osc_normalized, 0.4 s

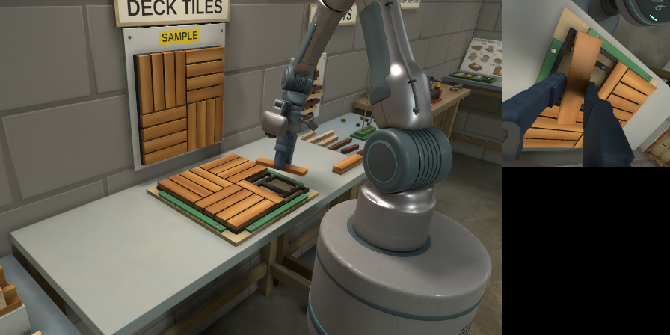R 418 -121 94, -7 29 -96, -22 93 29, 34. Base. Camera -194 740 582, 58 -69 -43, -75 -66 5

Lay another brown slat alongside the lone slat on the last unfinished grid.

[-0.001, 0.315, -0.135, 0.011, 0.006, -0.313, 0.37, 0.000, 0.000, 0.000]
